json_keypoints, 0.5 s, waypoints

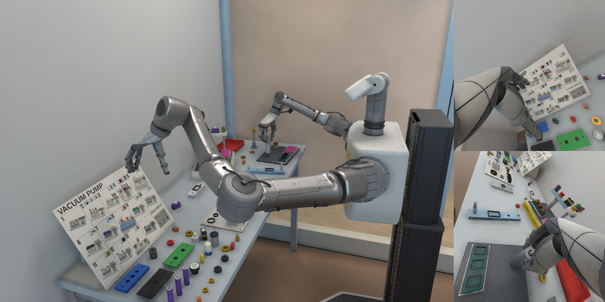R 552 -630 897, -1 -2 -100, 63 78 -2, 21, tips 15 30 134, 26 65 135, 6 68 136, -11 47 60. L 743 299 1113, 0 0 -100, -100 0 0, 104, tips 9 10 133, 25 -112 135, 6 -113 135, -11 -113 131. Base. Camera 145 1240 1583, 31 -88 -36, -95 -31 -5
{"right": {"points": [552.8, -627.4, 1016.7, 539.0, -645.7, 897.2, 564.4, -614.0, 896.3], "thumb": [15.1, 29.5, 134.0], "index": [25.7, 65.0, 135.3], "middle": [6.4, 67.5, 135.5], "ring": [-10.7, 46.7, 60.2]}, "left": {"points": [743.4, 299.3, 1232.7, 681.3, 299.5, 1112.8, 805.0, 299.5, 1112.5], "thumb": [8.8, 9.9, 133.1], "index": [24.9, -112.4, 134.9], "middle": [6.5, -112.6, 135.3], "ring": [-11.3, -113.2, 131.3]}, "base": [0.0, 0.0, 0.000]}

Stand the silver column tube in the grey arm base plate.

{"right": {"points": [552.3, -626.8, 986.1, 543.5, -639.3, 866.3, 559.6, -619.3, 865.8], "thumb": [11.1, 45.5, 129.5], "index": [24.6, 59.1, 133.3], "middle": [6.4, 58.6, 131.9], "ring": [-10.7, 46.1, 60.3]}, "left": {"points": [743.2, 299.7, 1232.7, 681.0, 299.8, 1112.9, 804.7, 299.8, 1112.6]}, "base": [0.0, 0.2, 0.000]}
